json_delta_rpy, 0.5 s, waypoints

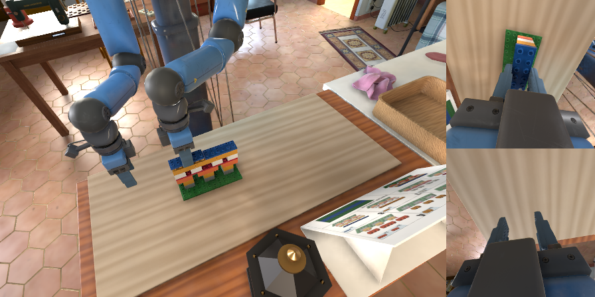R 380 -330 896, 0 0 -100, 100 -4 0, 48. L 434 -169 942, 0 0 -100, -100 4 0, 31. Base. Camera 857 -210 1432, -62 22 -75, 41 91 -7

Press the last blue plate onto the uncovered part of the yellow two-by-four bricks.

{"left": {"position": {"x": -0.8, "y": 2.2, "z": -4.2}, "rotation": {"roll": 0.0, "pitch": 0.0, "yaw": -0.5}, "grip": 0.00}, "base": {"forward": -0.1, "left": 0.0, "turn_left": 0.0}}
